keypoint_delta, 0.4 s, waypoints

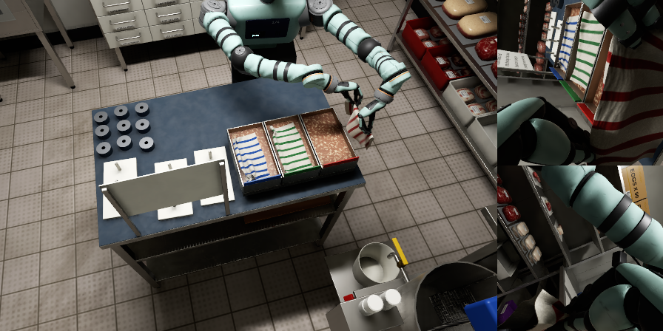R 395 1037 867, 48 81 -32, 87 -47 12, 0, tips 12 32 106, 19 42 106, 3 42 105. L 422 1037 743, 21 86 -46, 96 -10 26, 0, tips 11 -36 105, 20 -42 106, 4 -42 106. Base. Camera 2075, 0 87 50, 100 0 0

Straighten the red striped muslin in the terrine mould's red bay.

R501509500t503525490i497485493m501493496 L500509500t504477490i496513494m500508496 B500500500
